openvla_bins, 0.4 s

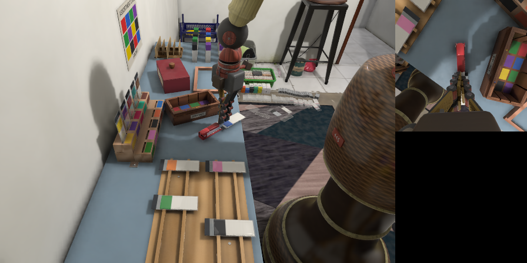R 85 -48 841, -2 76 65, -64 -51 58, 0. Camera 553, 0 -76 -65

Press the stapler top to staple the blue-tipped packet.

123 119 120 128 128 128 0
